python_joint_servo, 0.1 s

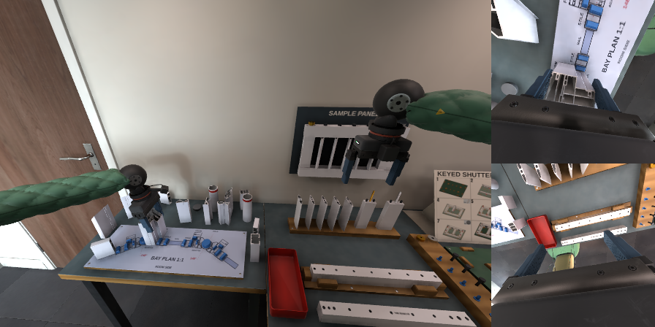R joints 111 64 -91 125 -73 99 -119, 595 -300 374, 0 0 -100, 0 -100 0, 110. L joints 80 73 -88 116 91 -78 -48, 655 406 106, 0 -16 -99, -100 -1 0, 75. Torso joints 612. Base. Camera 152 7 640, 89 6 -46, 7 -100 0
right.servo_j([1.931, 1.125, -1.589, 2.174, -1.272, 1.732, -2.071])
right.gripper.move(0.110)
left.servo_j([1.397, 1.278, -1.537, 2.025, 1.580, -1.364, -0.830])
left.gripper.move(0.075)
torso.move(0.612)
base.move(0.000, 0.000, 0.000)

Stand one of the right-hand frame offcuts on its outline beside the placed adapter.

left.servo_j([1.396, 1.277, -1.537, 2.025, 1.581, -1.363, -0.830])
left.gripper.move(0.085)
